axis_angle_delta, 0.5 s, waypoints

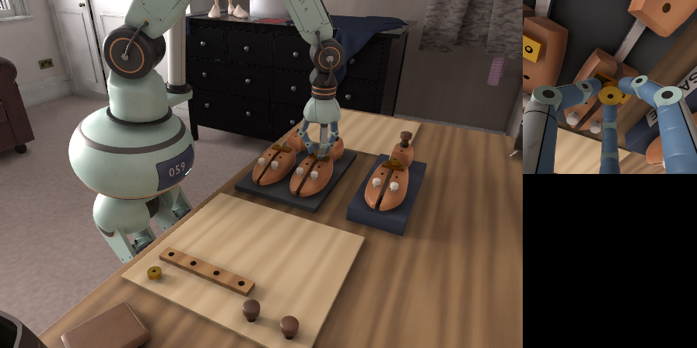R 393 190 90, 0 0 -100, 100 1 0, 24, tips 0 -20 146, 17 10 147, -18 10 147. Base. Camera 701 -684 538, -42 76 -49, 88 48 0

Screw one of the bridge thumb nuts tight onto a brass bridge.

position: 0.0 0.0 0.0; rotation: 0.00 0.00 -1.00 10.5; gripper: 0.5; thumb: 0.0 1.3 -0.6; index: -1.8 -1.0 -1.1; middle: 1.8 -1.0 -1.0
base: 0.0 0.0 0.0
